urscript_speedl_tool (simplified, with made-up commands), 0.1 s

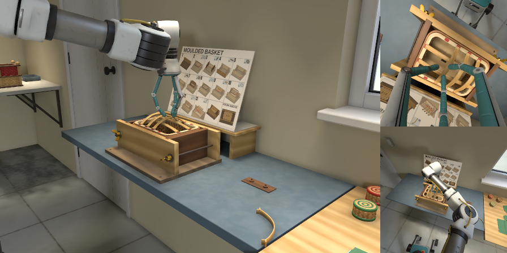R -74 305 1201, 0 100 0, -65 1 76, 28, tips 0 -20 200, 18 10 200, -18 10 200. Base. Camera 483, 0 28 96, 100 0 0

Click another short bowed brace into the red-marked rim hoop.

speedl(in_tool([-0.002, 0.004, 0.035, 0.00, 0.00, 0.00]), a=5)
rq_move(216)
set_thumb([0.000, 0.000, 0.000])
set_index([-0.009, 0.003, -0.001])
set_middle([0.000, 0.000, 0.000])
set_base([0.000, 0.000, 0.00])
